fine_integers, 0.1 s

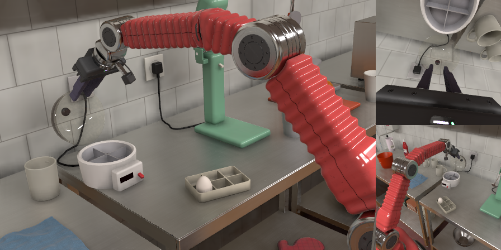R 859 193 232, 72 14 -68, -20 98 0, 34. Camera -336 687 619, 76 -54 -37, -60 -80 -5
85915,19345,23168,-2322,23094,999,3429

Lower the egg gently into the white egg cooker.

82238,18424,23063,-2253,23465,928,5587
